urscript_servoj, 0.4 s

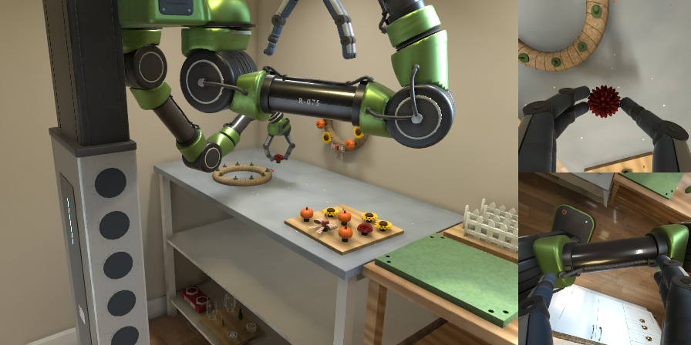R joints 60 79 129 -1 112 0, 173 -375 1350, 0 1 -100, 48 -88 -1, 126, tips 0 -75 146, 12 74 147, -12 74 147. L joints 16 32 91 27 -91 145, 663 333 922, 0 0 -100, 88 -47 1, 39, tips 0 29 145, 12 -27 147, -12 -28 147. Torso joints 546. Base. Camera -362 -985 1371, 55 78 -30, 82 -58 1
servoj([1.0517, 1.3759, 2.2497, -0.0157, 1.9501, 0.0074]) # right
rq_move(0) # right
set_thumb([0.000, -0.075, 0.146]) # right
set_index([0.012, 0.074, 0.147]) # right
set_middle([-0.012, 0.074, 0.147]) # right
servoj([0.2773, 0.5562, 1.5946, 0.4645, -1.5949, 2.5261]) # left
rq_move(175) # left
set_thumb([0.000, 0.029, 0.145]) # left
set_index([0.012, -0.027, 0.147]) # left
set_middle([-0.012, -0.028, 0.147]) # left
set_torso([0.546])
set_base([0.000, 0.000, 0.0000])

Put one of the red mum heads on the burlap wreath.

servoj([0.4680, 0.6407, 1.4459, 0.5017, -1.5702, 2.4280]) # left
rq_move(180) # left
set_thumb([0.000, 0.027, 0.145]) # left
set_index([0.012, -0.026, 0.146]) # left
set_middle([-0.012, -0.026, 0.146]) # left
set_base([0.000, 0.000, -0.0004])
